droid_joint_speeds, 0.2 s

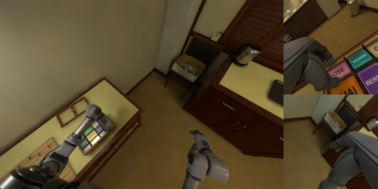R joints -18 0 137 0 -82 0, 350 -270 1103, 0 0 -100, 100 0 0, 96, tips 15 -12 123, 26 105 124, 5 106 125, -16 106 122, -40 102 103. L joints -13 30 103 65 -99 -104, 255 333 947, -2 0 -100, 39 92 -1, 36, tips 15 -21 124, 23 -72 125, 5 -72 125, -12 -43 56, -28 -40 50. Torso joints 689. Base. Camera 221 22 1783, 44 16 -88, 34 -94 0

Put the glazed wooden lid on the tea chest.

[0.00, 0.00, 0.00, 0.00, 0.00, 0.00, 0.00, 0.000, 0.000, 0.000, 0.000, 0.000, 0.000, 0.000, 0.000, 0.000, 0.000, 0.000, 0.000, 0.000, 0.000, 0.000, 0.00, 0.02, 0.00, 0.02, 0.02, 0.02, 0.59, 0.000, -0.005, 0.000, 0.000, 0.000, 0.000, 0.000, 0.000, 0.000, 0.000, 0.013, 0.025, -0.001, 0.008, 0.023, 0.000, 0.000, 0.000, 0.00]
